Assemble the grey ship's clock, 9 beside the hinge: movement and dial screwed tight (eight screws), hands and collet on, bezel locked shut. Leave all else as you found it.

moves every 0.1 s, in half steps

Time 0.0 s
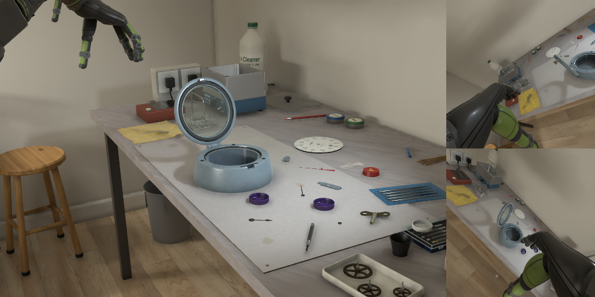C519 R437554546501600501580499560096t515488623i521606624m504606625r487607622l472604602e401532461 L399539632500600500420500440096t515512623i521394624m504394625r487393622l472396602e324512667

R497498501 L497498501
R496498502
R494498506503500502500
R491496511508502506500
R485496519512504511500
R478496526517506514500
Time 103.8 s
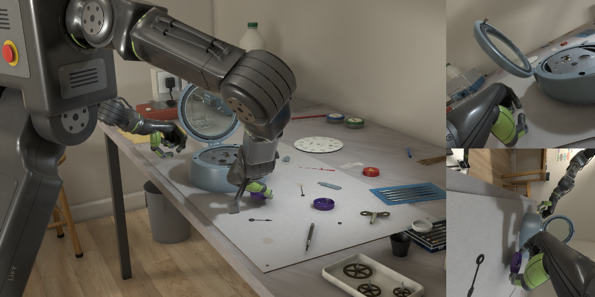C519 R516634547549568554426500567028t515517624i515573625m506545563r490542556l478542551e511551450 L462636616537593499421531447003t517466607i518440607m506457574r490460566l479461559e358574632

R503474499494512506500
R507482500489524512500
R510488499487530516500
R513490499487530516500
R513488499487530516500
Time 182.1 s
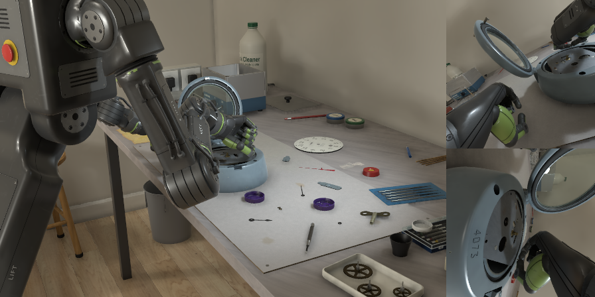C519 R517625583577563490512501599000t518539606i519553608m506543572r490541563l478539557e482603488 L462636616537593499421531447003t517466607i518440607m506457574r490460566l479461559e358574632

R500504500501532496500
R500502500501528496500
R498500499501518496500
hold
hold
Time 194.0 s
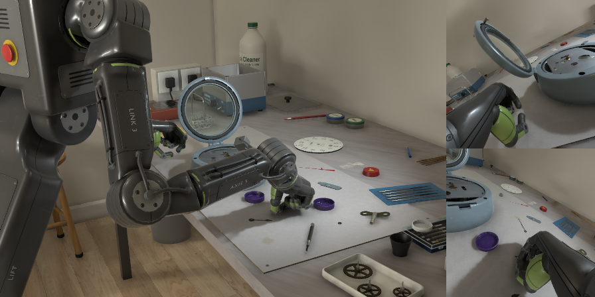C519 R529643535481595523570496572000t518539607i519553609m506544574r490541566l479539559e461599461 L462636616537593499421531447003t517466607i518440607m506457574r490460566l479461559e358574632

Rr500500498
Rt500501500i500499500m500500498l500500499
Ri500498499l500500499
hold
hold
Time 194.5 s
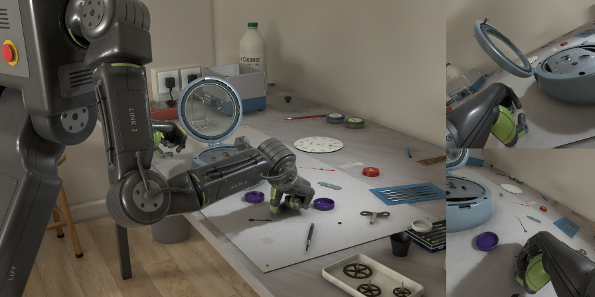C519 R529643535481595523570496572000t517538606i519552608m506544571r491541564l479539558e461599461 L462636616537593499421531447003t517466607i518440607m506457574r490460566l479461559e358574632

R498494499
R498492499
R500490500
R499488502
hold
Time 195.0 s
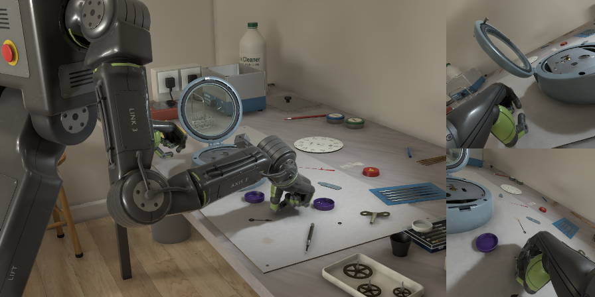C519 R529641535481595523570496572000t517537607i519552608m506544571r491541564l479539558e462599461 L462636616537593499421531447003t517466607i518440607m506457574r490460566l479461559e358574632

hold
hold
R496480502496498499500
R494462506489496498500
R487456516483492489500
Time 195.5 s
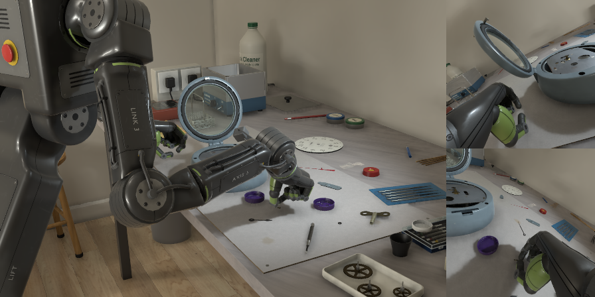C519 R528637536482596520569498573000t517537607i519552608m506544571r491541564l479539558e463599460 L462636616537593499421531447003t517466607i518440607m506457574r490460566l479461559e358574632

R478458522479488477500
R474458524480488472500
R473458526480488472500
R473460526479486474500
R474460524479486474500
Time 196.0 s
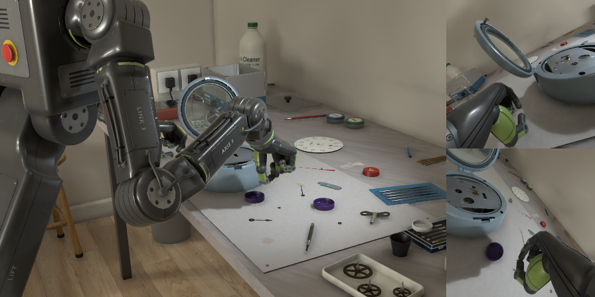C519 R523627541504600499559498580000t517537607i519552608m506544571r491541564l479539558e466599462 L462636616537593499421531447003t517466607i518440607m506457574r490460566l479461559e358574632

R473462526480484472500
R468464529482482473500
R457472539486476481500
R447482551492470487500
R442492558496464495500
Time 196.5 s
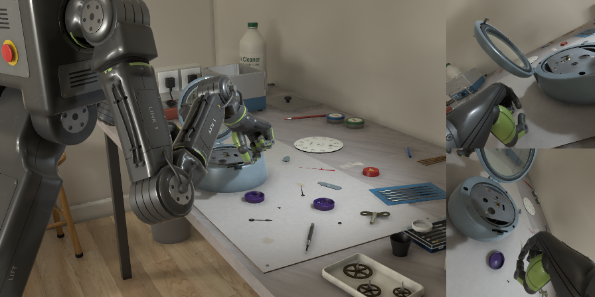C519 R514619551526596488542500591000t517537607i519552608m506544571r491541564l479539558e471601468 L462636616537593499421531447003t517466607i518440607m506457574r490460566l479461559e358574632

R440496558500462500500
R437498559502462501500
R437498559502464501500e507510536
R438498560502464501500e508510542
R441498557501464498500e511508541
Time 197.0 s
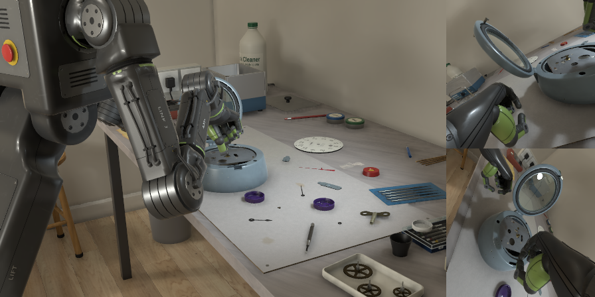C519 R497618568529596498508500600000t517537607i519552608m506544571r491541564l479539558e474603477 L462636616537593499421531447003t517466607i518440607m506457574r490460566l479461559e358574632

R451498544501470491500
R463498530501480484500
R478500514502490475500
R491500503503496466500
R494502498506500463500
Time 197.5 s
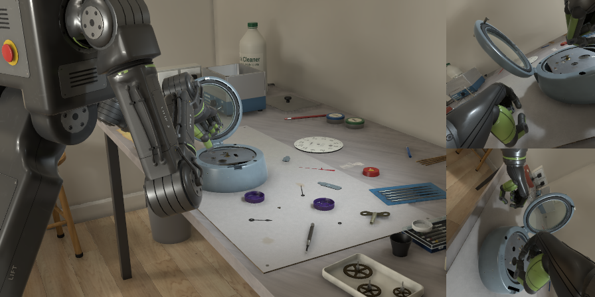C519 R490618576547588504491500600000t517537607i519552608m506544571r491541564l479539558e473604481 L462636616537593499421531447003t517466607i518440607m506457574r490460566l479461559e358574632

R495502497506500463500
R495502497503500463500
R494506498502500465500
R496518499503500473500
R497526498502500482500
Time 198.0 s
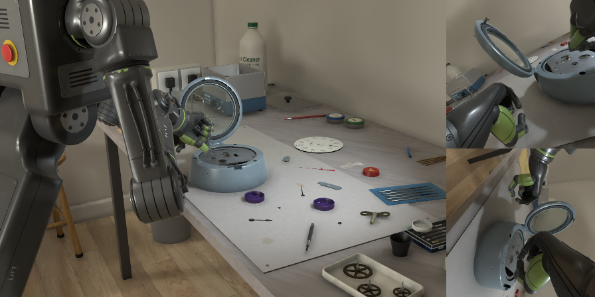C519 R489620576572569506492500600000t517537607i519552608m506544571r491541564l479539558e467605477 L462636616537593499421531447003t517466607i518440607m506457574r490460566l479461559e358574632

R499518497501500491500
R499506497
hold
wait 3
R501498498
R504498498
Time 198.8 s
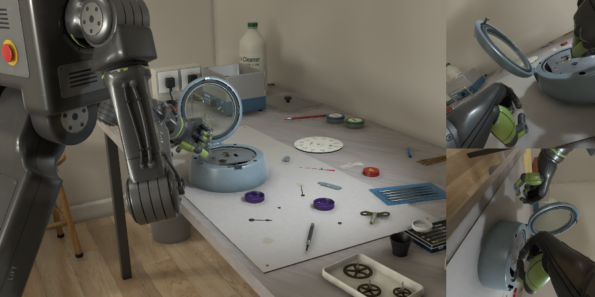C519 R490623575575566506492500600000t517537607i519552608m506544571r491541564l479539558e466605475 L462636616537593499421531447003t517466607i518440607m506457574r490460566l479461559e358574632

hold
hold
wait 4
R497502498501488498500
R497506498501476498500
R498506496501470498500
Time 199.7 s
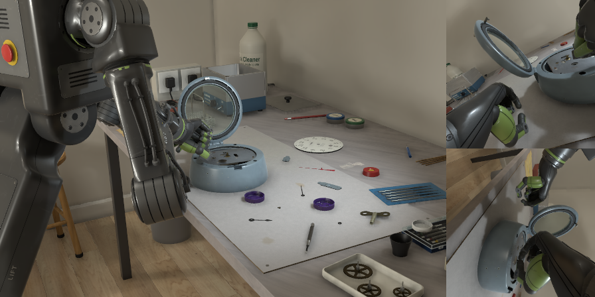C519 R489623576574566513483500599000t517537607i519552608m506544571r491541564l479539558e470603472 L462636616537593499421531447003t517466607i518440607m506457574r490460566l479461559e358574632

R498506496501470498500
R498506496501470498500
R497504498501470498500
R497504498501470498500
R497502498501472498500
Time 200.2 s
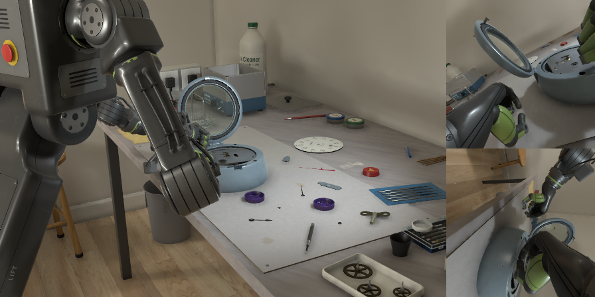C519 R489625576569564534456500590000t517537607i519552608m506544571r491541564l479539558e484595465 L462636616537593499421531447003t517466607i518440607m506457574r490460566l479461559e358574632

R499500497500484500500
hold
hold
hold
hold
R497500501
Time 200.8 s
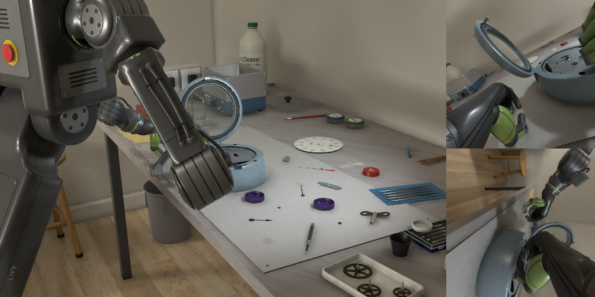C519 R489625576566564539449500586000t517537607i519552608m506544571r491541564l479539558e488592464 L462636616537593499421531447003t517466607i518440607m506457574r490460566l479461559e358574632

hold
hold
R498498499
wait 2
R500498500
hold
R501500498
hold
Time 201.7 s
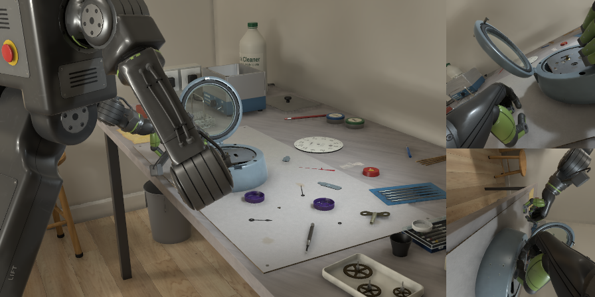C519 R488626576566564539450500586000t517537607i519552608m506544571r491541564l479539558e488592464 L462636616537593499421531447003t517466607i518440607m506457574r490460566l479461559e358574632

hold
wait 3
R500500500
hold
R498500499
R498500499
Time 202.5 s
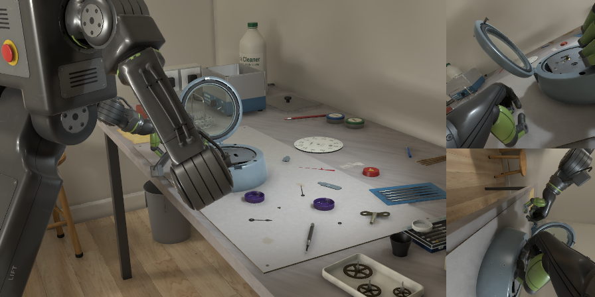C519 R489626576566564539450500586000t517537607i519552608m506544571r491541564l479539558e488592464 L462636616537593499421531447003t517466607i518440607m506457574r490460566l479461559e358574632

hold
R498500499
hold
hold
Ri500499500
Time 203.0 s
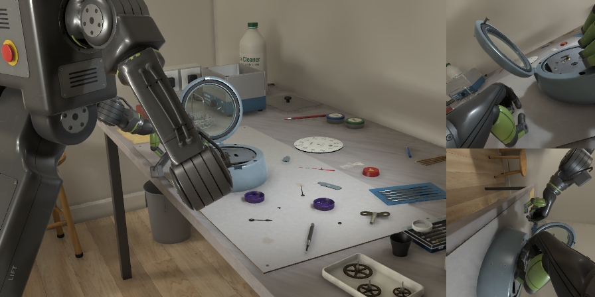C519 R489626576566564539450500586000t517538606i519552608m506544571r491541564l479539558e488592464 L462636616537593499421531447003t517466607i518440607m506457574r490460566l479461559e358574632

hold
R499498497
hold
hold
hold
hold
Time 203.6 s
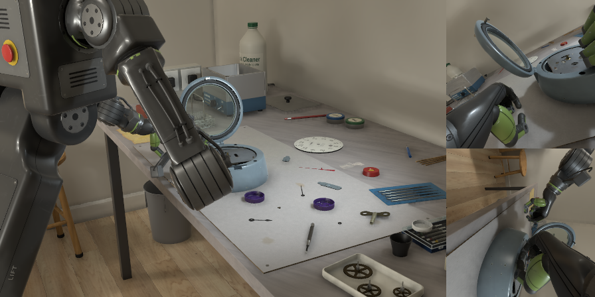C519 R489626576566564539450500586000t517538607i519552608m506544571r491541564l479539558e488592464 L462636616537593499421531447003t517466607i518440607m506457574r490460566l479461559e358574632

R497500498
hold
hold
hold
hold
Ri500499500
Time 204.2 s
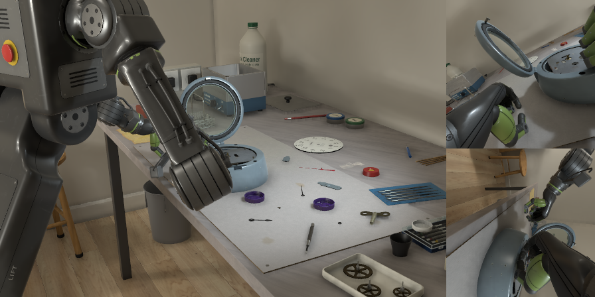C519 R488626576566564539450500586000t517538606i519552608m506544571r491541564l479539558e488592464 L462636616537593499421531447003t517466607i518440607m506457574r490460566l479461559e358574632

R498498499t501500500i500499500
Rt500498500i500502500
Rt500495501i500505500
Rt500495500i499505500
Rt500496500
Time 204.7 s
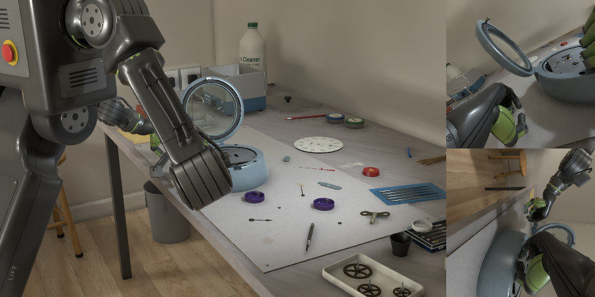C519 R488626576566564539450500586001t516534607i519556608m506544571r491541564l479539558e488592464 L462636616537593499421531447003t517466607i518440607m506457574r490460566l479461559e358574632

Rt500497500i499502500
Ri500501500
hold
hold
Rt501499501
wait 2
R499496497t501499500
R499492497
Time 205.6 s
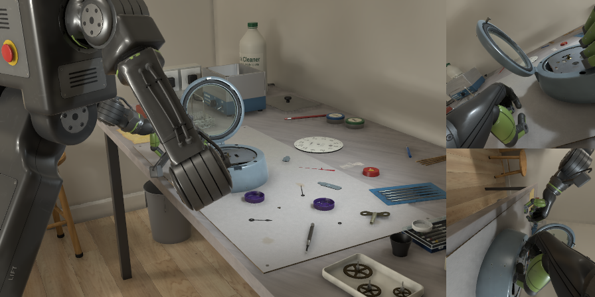C519 R488626576566564539450500586004t517532607i518558608m506544571r491541564l479539558e488592464 L462636616537593499421531447003t517466607i518440607m506457574r490460566l479461559e358574632

R497486498
R497480498t500503500i500502500m500500501r500500501l500500501
R495476497m500500502
R495476497r500500502l500500502
R497484498m500500502
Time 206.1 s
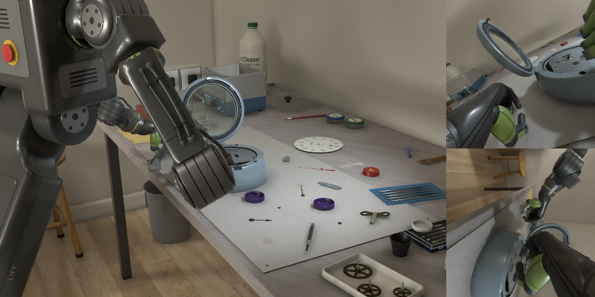C519 R488621575566564539449500586003t517534607i518560609m506544573r491541565l479539559e489591464 L462636616537593499421531447003t517466607i518440607m506457574r490460566l479461559e358574632

R498494499
hold
Ri500500499
R500498500499498502500
R500492500496498514500
R503486499489500527500
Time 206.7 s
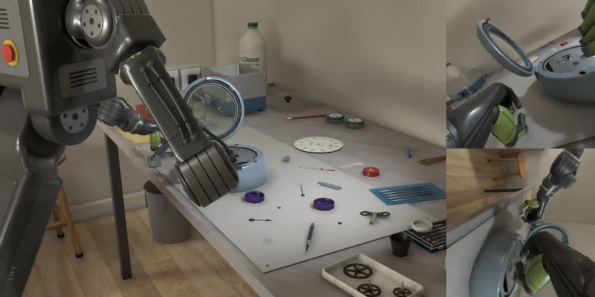C519 R487620575563567538449499586003t517534607i519560608m506544574r491541566l479539560e491590465 L462636616537593499421531447003t517466607i518440607m506457574r490460566l479461559e358574632

R506484499488502533500
R508486496488504533500
R516488487492512531500
R524492478494520527500
R531496472498526525500
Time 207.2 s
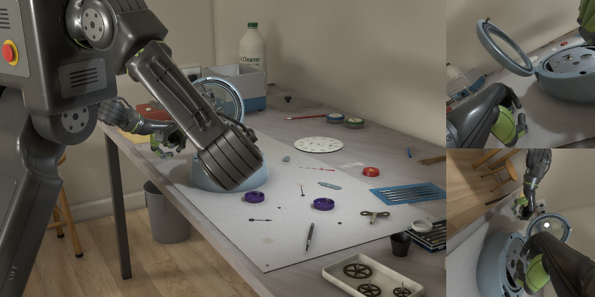C519 R491618572544586527458493590003t517534607i519560608m506544574r491541566l479539560e500584466 L462636616537593499421531447003t517466607i518440607m506457574r490460566l479461559e358574632

R534498470499528523500
R534498470499528523500
R534498470497528522500
R534498470497528522500
R534498470497528522500
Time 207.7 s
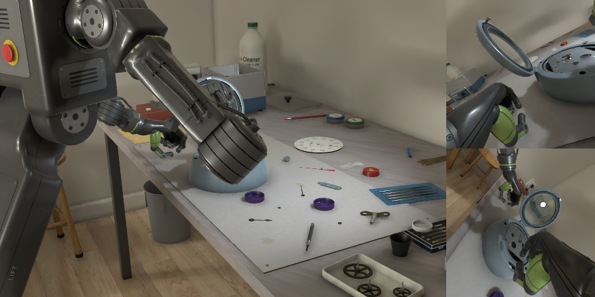C519 R500618564529594516485488598003t517534607i519560608m506544574r491541566l479539560e501577458 L462636616537593499421531447003t517466607i518440607m506457574r490460566l479461559e358574632

R534498470499528523500
R534498470499528523500
R533498469497528522500
R533500469497526522500
R534500470499526523500
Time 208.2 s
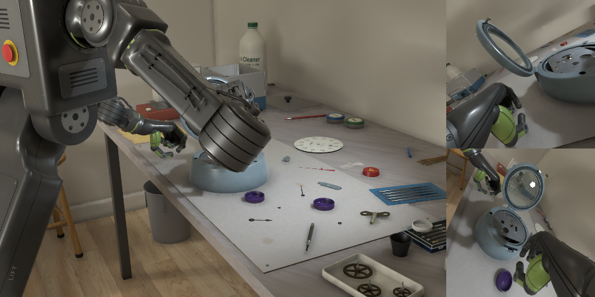C519 R509619556510599510514489598003t517534607i519560608m506544574r491541566l479539560e502569451 L462636616537593499421531447003t517466607i518440607m506457574r490460566l479461559e358574632

R534498470497528522500
R536500468497528522500
R534504467500528522500
R531522465501530520500
R527540463505530518500
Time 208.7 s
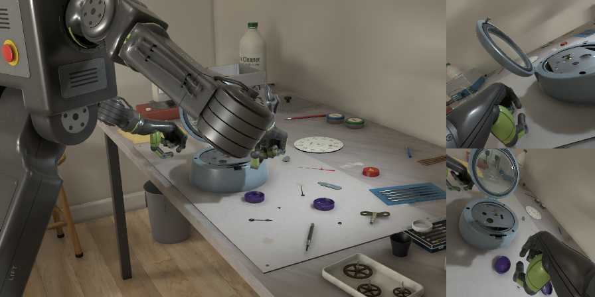C519 R518621547491599509541495591003t517534607i519560608m506544574r491541566l479539560e501563445 L462636616537593499421531447003t517466607i518440607m506457574r490460566l479461559e358574632

R526550462509530516500
R527554460510532514500
R527556460508532513500
R525554466507528512500
R519548482504518508500
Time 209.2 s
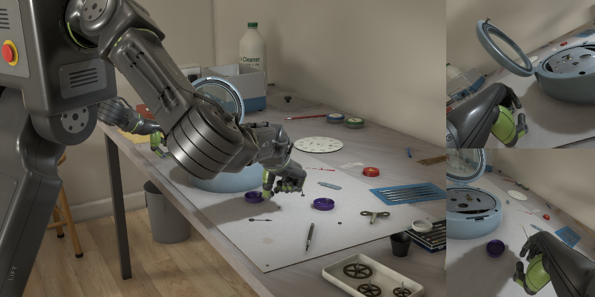C519 R525636537482596522566496575003t517534607i519560608m506544574r491541566l479539560e491569441 L462636616537593499421531447003t517466607i518440607m506457574r490460566l479461559e358574632

R513536494502508504500
R506518502
hold
hold
R498498499
hold
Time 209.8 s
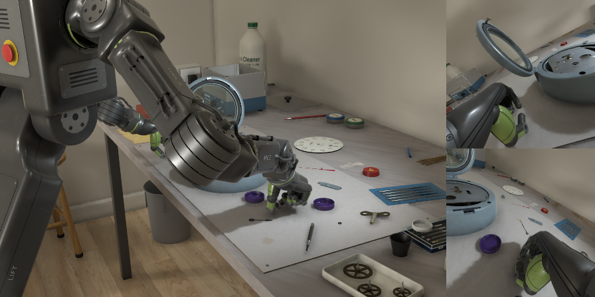C519 R527641536481595523569496573003t517534607i519560608m506544574r491541566l479539560e490571442 L462636616537593499421531447003t517466607i518440607m506457574r490460566l479461559e358574632

hold
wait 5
R502500504
R506504506
R504502505
hold
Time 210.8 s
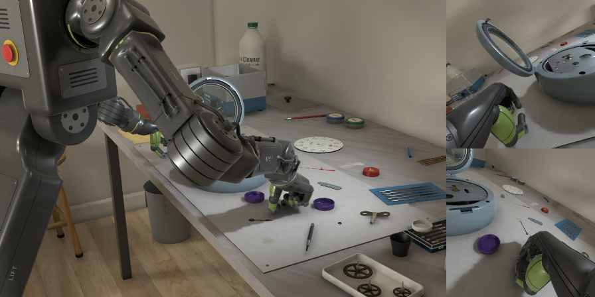C519 R528642537481595523569496573003t517534607i519560608m506544574r491541566l479539560e491572443 L462636616537593499421531447003t517466607i518440607m506457574r490460566l479461559e358574632

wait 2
R497498501
R497500501
hold
R498500499
R498502499
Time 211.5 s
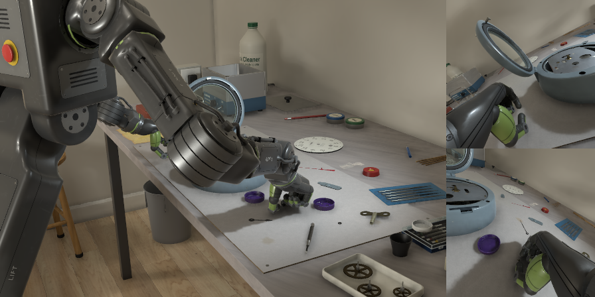C519 R528643537481595523569496573003t517534607i519560608m506544574r491541566l479539560e491572443 L462636616537593499421531447003t517466607i518440607m506457574r490460566l479461559e358574632

hold
R497500501
R497502501
R498498499
hold
R499498502
hold
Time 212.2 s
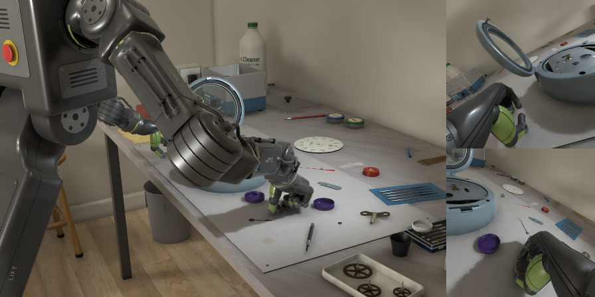C519 R528643537481595523569496573002t517534606i519560608m506544574r491541566l479539560e491572443 L462636616537593499421531447003t517466607i518440607m506457574r490460566l479461559e358574632

hold
hold
Rt501500500
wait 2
Rt500504500i500495500
hold
Ri500495500
Rt500502500i501495500
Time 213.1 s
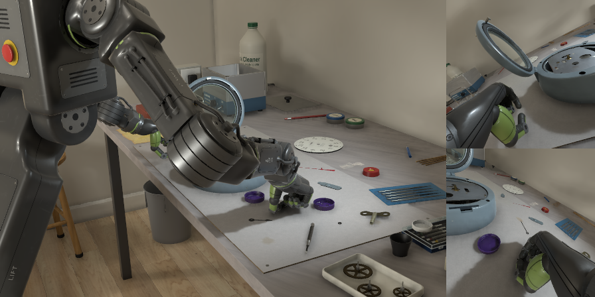C519 R528643537481595523569496573000t518538606i519555608m506544574r491541566l479539560e491572443 L462636616537593499421531447003t517466607i518440607m506457574r490460566l479461559e358574632

hold
Rt499503500
Rt500500499i500499499m500500499l500500499
Rr499500498
Rm500500498l500500498
